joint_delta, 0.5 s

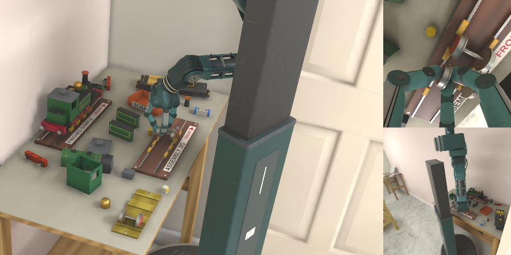R joints -66 -41 130 -28 -61 -131, 170 90 58, -1 0 -100, -91 -41 1, 7, tips 0 -16 152, 8 5 152, -9 5 152. Torso joints 833. Base. Camera -850 1216 1013, 53 -67 -52, -73 -68 12

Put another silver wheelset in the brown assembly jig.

R515511487512499486493t500511495i486493492m513491492 B500500500
